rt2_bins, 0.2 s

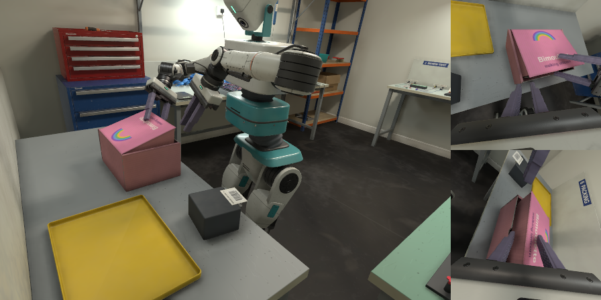R 452 -62 171, 38 66 -64, 77 16 62, 61. L 375 88 203, 35 -32 -88, 9 -93 37, 24. Base. Camera 649 922 519, -42 -81 -42, -90 43 6

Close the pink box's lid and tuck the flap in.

0 126 128 128 122 156 129 135 123 139 125 106 143 118 207 128 128 128
